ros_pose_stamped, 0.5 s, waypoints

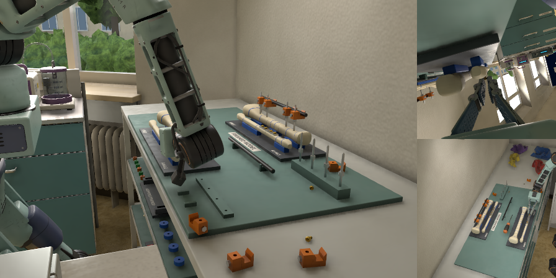R 406 -17 84, 3 98 -21, -100 3 0, 8. Base. Camera 190 -914 357, 32 90 -29, 94 -34 0
pose: {position: {x: 0.4056, y: -0.0173, z: 0.0835}, orientation: {x: -0.542, y: 0.558, z: 0.437, w: 0.451}}
gripper: {position: 0.0083}
base: {forward: 0.0000, left: 0.0000, turn_left: 0.000}

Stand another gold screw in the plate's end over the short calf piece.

pose: {position: {x: 0.4062, y: -0.0200, z: 0.0849}, orientation: {x: -0.542, y: 0.558, z: 0.437, w: 0.452}}
gripper: {position: 0.0079}
base: {forward: -0.0001, left: 0.0001, turn_left: 0.000}
